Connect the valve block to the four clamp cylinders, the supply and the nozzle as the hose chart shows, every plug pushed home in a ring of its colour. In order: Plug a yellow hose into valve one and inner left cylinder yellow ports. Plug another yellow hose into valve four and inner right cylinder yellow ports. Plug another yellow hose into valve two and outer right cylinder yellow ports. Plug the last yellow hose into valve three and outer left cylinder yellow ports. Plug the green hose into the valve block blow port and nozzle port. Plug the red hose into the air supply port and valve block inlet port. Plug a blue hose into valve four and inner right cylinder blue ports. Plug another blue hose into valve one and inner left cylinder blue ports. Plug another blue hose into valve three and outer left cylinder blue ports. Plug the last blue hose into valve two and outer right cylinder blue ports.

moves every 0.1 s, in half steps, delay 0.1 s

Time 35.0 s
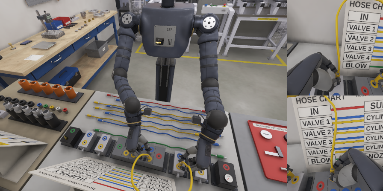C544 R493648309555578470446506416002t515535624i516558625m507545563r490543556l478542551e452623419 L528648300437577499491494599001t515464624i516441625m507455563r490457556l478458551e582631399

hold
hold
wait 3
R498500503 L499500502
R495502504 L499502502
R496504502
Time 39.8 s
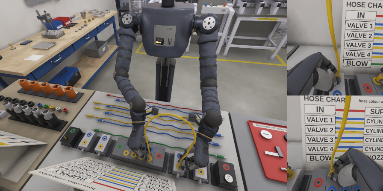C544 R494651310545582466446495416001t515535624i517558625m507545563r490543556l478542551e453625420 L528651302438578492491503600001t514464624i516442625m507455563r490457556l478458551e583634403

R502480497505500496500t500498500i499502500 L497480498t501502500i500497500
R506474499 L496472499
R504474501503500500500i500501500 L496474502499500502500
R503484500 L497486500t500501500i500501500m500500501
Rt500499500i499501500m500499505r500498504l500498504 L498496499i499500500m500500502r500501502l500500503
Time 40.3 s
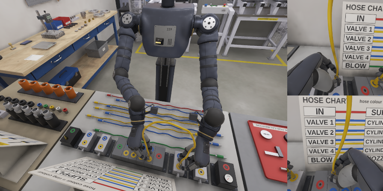C544 R494646309547583469446500416005t515533624i516560625m507545563r490543556l478542551e454623418 L527646301438578494491501600005t515467624i516438625m507455563r490457556l478458551e582633401

R500502500i499502500m500499504r500499503l500499503 Lt500502500m500501507r500502506l501502505
Rm500499507r500498506l501498506 Li499499500m500501504r500501504l501503506
Rr500499504l501499504 Lm500501507r500502506l500501503
Rm500501504l500500503 Lm500500505r500501505l500500502
Rm500500502r500500502l500500502 Lm500500505r500502503l500500502
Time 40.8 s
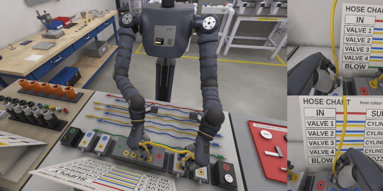C544 R494646309547583470446500416006t515532624i515562625m507544570r490540562l478539557e454623418 L527646301438578494491500600006t515469624i515438625m507457570r490459563l478460557e582632401

Rm500500502r500500502 Lr500500502
Rm500500502r500500502
Rm500500502r500500502l501500501 Ll501500501
Rr500500502
hold
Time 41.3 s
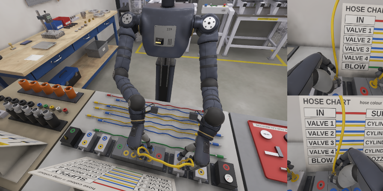C544 R494646309547583470446500416006t515532624i515562625m507544573r490540565l479539559e454623418 L527646301438578494491500600006t515469624i515438625m507457574r490460566l479460559e582632401

hold
Rt500504500i500496500 Lt500496500i500504500
R498500499 L501500498
Ri500496500 Li501504500
Rt500503500i500496500 Lt500497500i501505500
R499500502t500503500i500496500 Lt500497500
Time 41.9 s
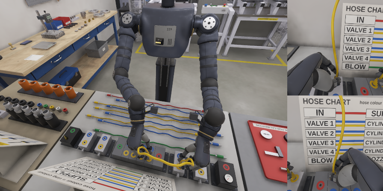C544 R494646309547583470446500416000t515536624i516558625m507544574r490540566l479539560e454623418 L527646301438578494491500600000t515464624i516443625m507456574r490460566l479460559e582632401

R497502500t500503500i500496500 L503502500t500497500i500505500
R497508500496500502500t500504500i500495500 L503508500497500500500t500496500i500505500
R497514500493500502500t501504499i501495499 L503514500494500498500t499500500i500504500
R497514500496500502500t501511497i502488496m500500498r500500498l500500498 Lt500492498i501509497r500500499
R498514499t501518494i503481493m500500497r500500497 Lt501483494i503518493m500500497r500500497l500500498
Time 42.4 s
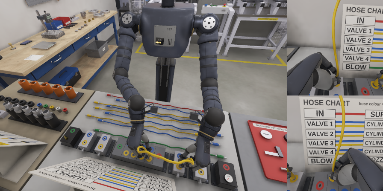C544 R494646309546582467446496416000t516537624i516555626m507544574r490540566l479539560e453624419 L528647301438578492491504600000t516464625i516445626m507456574r490460566l479460559e582633402

Rt502522492i504477490m500500497r500500497l501500497 L500512497500500500500t502476491i505524489
Rt502523491i505477489m500500497r500500497 Lm500500497r500500497l501500497
Ri505477489m500500497r500500497l501501497 Lm500500497r500500497
Rm500500497r500500497 Lm500500497r500500497l501500498
Rm500500497r500500497l500500498 Lm500500497r500500497l500500498
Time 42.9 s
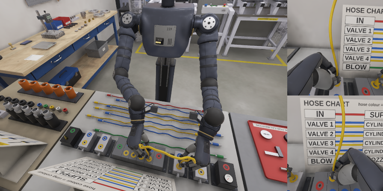C544 R494646309546582466446496416000t516539624i516555626m507544569r490540561l479540555e453624419 L528647301438578491491504599000t516462624i516446626m507456569r490460561l479460556e582633402

Rm500500497r500501497l500500498 Lm500500497r500500497l500500498
Rm500500497l500500498
R498520499499500504500 L500518500498500499500m500500497r500499498l500499498
R498528499495502506500m500501498r500501498l500501498e496508509 L500526500492500497500
R499538502491502508500 L500536500490500497500
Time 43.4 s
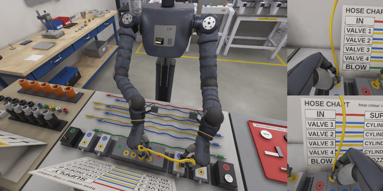C544 R494647309544582462446491417000t516539624i516555626m507545564r490541557l478541552e453624420 L528647301438577487491509599000t516462624i516446626m507456564r490459558l479459552e583634403

R499546502491500508500 L500544500490500497500m500499498r499499499l500499499
R500548500m500500499r499502499l500501500 L500546500495500496500
R500546497502500504500 L498544499
R499544492 L496544495r500499499l500500499
R497544490 L496544492505502496500e509502502
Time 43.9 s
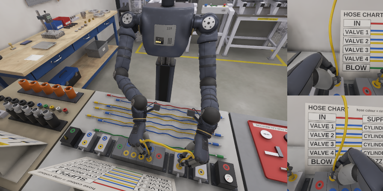C544 R495648310542580458447484417000t516540624i516555626m507545563r490543556l478542551e453627422 L527648302438576482491515598000t517462624i516447626m507455562r490458556l478458551e583636406

R494542491 L499542492e513500500
R492536491 L504534491
R489536494506502502500 L508534493
R490536497 L508534496
R491528496510502500500 L505528496508498496500
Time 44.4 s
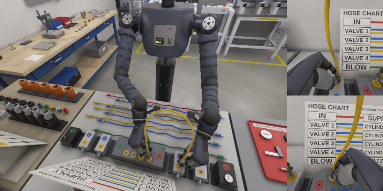C544 R494648310542581458447485417000t516540624i516555626m507545563r490543556l478542551e453627422 L528649301438576483491515598000t518462624i516447626m507455562r490458556l478459551e585636405

R494520495515502496500 L502518494514498498500
R495514494514502495500 L500512493514500498500
R495512494510500497500 L501510496511500498500
R495510496 L501510496
L501510498504500498500
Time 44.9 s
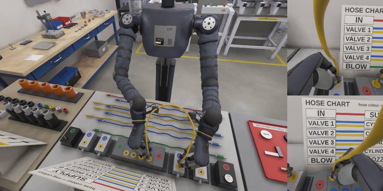C544 R494648310545582464446492416000t516540624i516555626m507545563r490543556l478542551e453625420 L527648301438578488491507599000t518462624i516447626m507455562r490458556l478459551e584634403

L501510498
hold
hold
hold
hold
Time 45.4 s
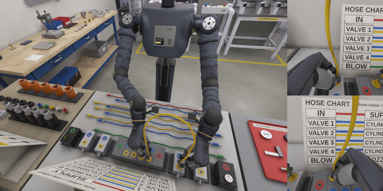C544 R494648310545582464446492416000t516540624i516555626m507545563r490543556l478542551e453625420 L527648301438578489491507599000t518462624i516447626m507455562r490458556l478459551e584634403

hold
hold
hold
hold
hold
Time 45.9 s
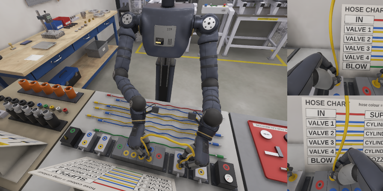C544 R494648310545582464446492416000t516540624i516555626m507545563r490543556l478542551e453625420 L527648301438578489491507599000t518462624i516447626m507455562r490458556l478459551e584634403

hold
hold
hold
hold
hold
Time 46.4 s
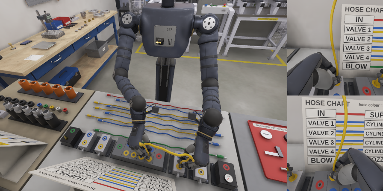C544 R494648310545582464446492416000t516540624i516555626m507545563r490543556l478542551e453625420 L527648301438578489491507599000t518462624i516447626m507455562r490458556l478459551e584634403

R495506496 L501504498r500499500
R493498500t501517494i504480492m500500501r500499501l500500501 L504498498t499482493i503518492m500500502r500500501l500500501
R482486507t499504498i501494497m500499505l500500503 L517486500t498494497i501505497m500500504r500501504l501501503
R472476521t499493500i499506499m499499510r501497506l501498506 L534474508t497506499i499491499m500501506r500502508l501502507
R475470554t499490500i499510499m499499506r500498506l501497507 L545468536t496509500i496488500m500502508r500501505l500501504
R490470587502500501500t499490500m500500502l501498505e458526546 L548468573500500497500t498509501i497489500m499501508
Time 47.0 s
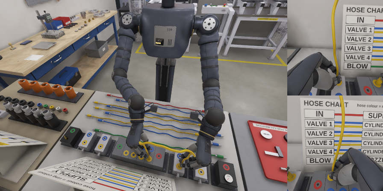C544 R490645312544582465446493416000t516536624i516557625m506543570r490541560l478540556e448627424 L532646302439578489491506599000t516464624i517443625m507456568r490459562l479460556e589635405

R512484601506498509500t499495500m500500502r500500502e469526545 L537484595500502490500t499505500i498495500m500500502r500500502l500500502
R520496597511496516500t500498500r500500502e481520533 L527494595502504481500t500501500m500499502r500501503
R507502585516494522500r500500502e479510522 L518500583503504472500r500500502
R485500574518494526500m500500502r500500502e473498512 L514500568504506468500r500500502l501500501
R456498559519494529500r500500502e462488507 L511498546503506465500r500500501
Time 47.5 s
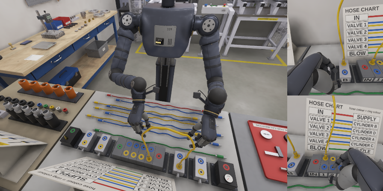C544 R490642339532591474449493414011t515528624i515565625m506543573r490540565l479539559e441631432 L541642327455589491495507600010t515471624i515435625m507456574r490460565l478460559e600639416

R432498544517492530500i500499500e454480505 L509498524503506465500
R420498530517492530500t500501500e449476505 L507498508502506464500l500501501
R417500521517494530500e450472503 L506500499502504464500
R418500519516494529500 L507498498501504466500
R420500523516494529500 L509498502501506466500
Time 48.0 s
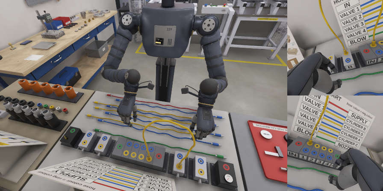C544 R471642348508599488456493411010t515529624i515565625m506543574r490540566l479539559e428625434 L544643330483598494500506600010t515471624i515435625m507456574r490460566l479461560e601635409

R421500529515494531500 L508500509499506464500
R420500530515492531500 L509500512499504464500
R420502530515494531500 L509502514499504464500
R421506533513494530500 L510506517498504466500
R424512535512494531500e455476531 L511510518498506466500
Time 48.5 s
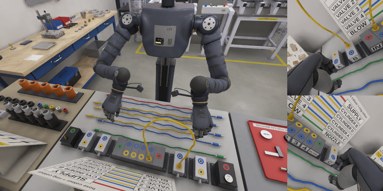C544 R448642356480598501463494407010t515529624i515565625m506543574r490540566l479539559e416619439 L548643332515599493507506600010t515471624i515435625m507456574r490460566l479461560e601631404

R424516538512494531500 L512516521498506466500
R423518537512494531500 L510520523498504466500
R423522537512494531500 L510522523496504465500
R421526539509494532500 L512524521496506465500
R423528540509494532500 L512526521495506466500
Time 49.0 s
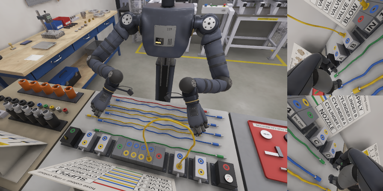C544 R423648368450586510471494404010t515529624i515565625m506543574r490540566l479539559e405614450 L553648339548587488515506599010t515471624i515435625m507456574r490460566l479461560e601631404

R424526538509492532500 L512526521495504466500
R429524535509492532500e471478539 L512526521495504466500
R446524529507494528500 L510524517495504469500
R466520519505496524500 L506522515496504475500e501498498
R485518514504498518500 L503520512496502482500
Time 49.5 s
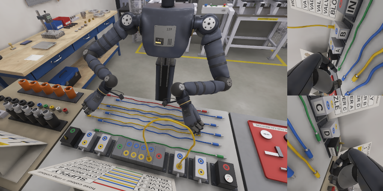C544 R407653376430570511478494403010t515529624i515565625m506543574r490540566l479539559e399610459 L556653343569570482520505598010t515471624i515435625m507456574r490460566l479461560e602631405

R499518512503498512500 L503518512497502488500
R504512508502498507500
L502502504
R500500500
hold
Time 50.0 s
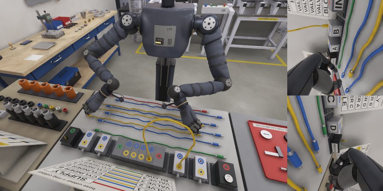C544 R406656378424564512480495402010t515529624i515565625m506543574r490540566l479539559e400611460 L557656345574564480522506597010t515471624i515435625m507456574r490460566l479461560e602632405

R500502500 L500504500
R498520499 L500520500501502498500
R498538499 L498538499
R498544499 L500544497500502500500
R498542499 L501540498
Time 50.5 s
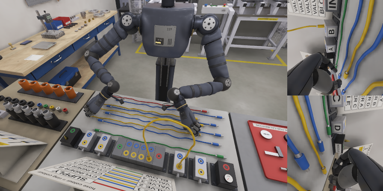C544 R405662378424564512480495402010t515529624i515565625m506543574r490540566l479539559e401613460 L557663345574564480523505597010t515471624i515435625m507456574r490460566l479461560e602633407

R499530502 L500532500
R502520501 L499522502
R500510500 L499510502
R500504500
hold
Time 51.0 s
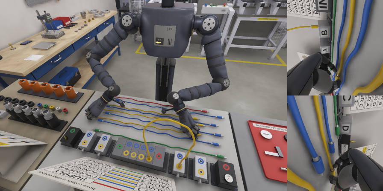C544 R406667378424564512480495402009t513530624i515565625m506543574r490540566l479539559e403615460 L557667345574564479523505597010t513470624i515435625m507456574r490460566l479461560e601634409

Lt503501500
Rt502503500i500497500 Lt502497500i500503500
Rt502504500i500496500 Lt502496500i500504500
Ri500496500 Li500504500
Rt502504500i501496500 Lt502496500i501504500
Rt502504500i501496500 L501502498t502496500i501504500
Rt502504500i501496500 Lt502496500i501504500
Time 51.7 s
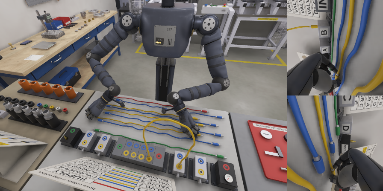C544 R406667378424564512480495402004t513533624i516560625m506543574r490540566l479539559e403615460 L557667345574564479523505597004t513467624i516440625m507456574r490460566l479461560e601634409

Rt502502499i500497499 Lt502500500i500502500
Rt502508498i501491497m500500498r500500498l500500499 Lt502494498i501507498m500500499r500500499l500499499
Rt502514495i502486494m500500497r500500497l501500497 Lt503488496i502513495m500500497r500500497l501500497
Rt503515495m500500497r500500497 Lt503483494i503516493l501500497
Rt503516494i503485494m500500497r500500497l501501497 Lm500500497r500500497l501500497
